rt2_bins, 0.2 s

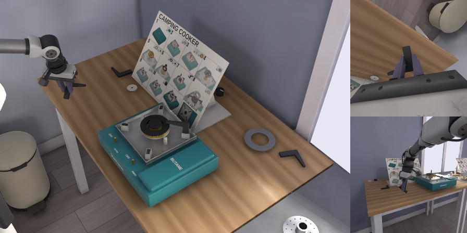R 731 83 79, 18 3 -98, -18 98 -1, 19. Base. Camera -215 -754 1089, 66 28 -70, 38 -93 -1

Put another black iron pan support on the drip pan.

0 116 95 136 134 100 128 255 128 128 128
